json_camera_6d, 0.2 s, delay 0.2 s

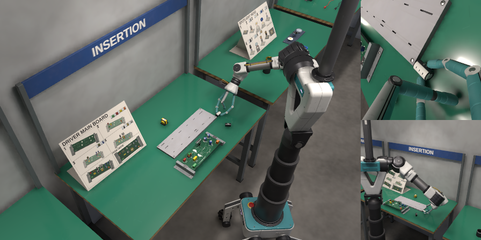R 242 -47 2134, -47 87 12, 46 12 88, 49, tips 0 53 154, 17 10 201, -17 10 201. Base. Camera 1513, 0 -70 -71
{"arm": {"position": [0.242, -0.047, 2.134], "rotation": [-0.752, -0.468, 0.464, 0.464, 0.125, 0.877], "gripper": 0.049, "thumb": [0.000, 0.053, 0.154], "index": [0.017, 0.010, 0.201], "middle": [-0.017, 0.010, 0.201]}, "base": [0.000, 0.000, 0.000]}

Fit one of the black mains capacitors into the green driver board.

{"arm": {"position": [0.242, -0.047, 2.134], "rotation": [-0.752, -0.468, 0.464, 0.464, 0.125, 0.877], "gripper": 0.030, "thumb": [0.000, 0.053, 0.154], "index": [0.009, 0.005, 0.200], "middle": [-0.009, 0.005, 0.200]}, "base": [0.000, 0.000, 0.000]}
